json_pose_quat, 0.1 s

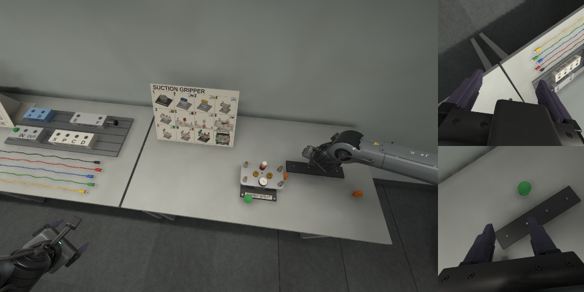R 468 -487 153, 39 -37 -84, -68 -73 0, 56. L 348 423 243, 41 24 -88, 73 49 47, 94. Base. Camera 224 -15 850, 47 -11 -87, -22 -98 0
{"right": {"position": [0.468, -0.487, 0.153], "rotation": [0.104, 0.893, -0.352, 0.262], "gripper": 0.056}, "left": {"position": [0.348, 0.423, 0.243], "rotation": [0.128, 0.461, 0.853, 0.207], "gripper": 0.094}, "base": [0.000, 0.000, 0.000]}

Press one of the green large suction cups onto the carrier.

{"right": {"position": [0.484, -0.540, 0.125], "rotation": [0.118, 0.877, -0.385, 0.263]}, "left": {"rotation": [0.127, 0.461, 0.853, 0.207]}}
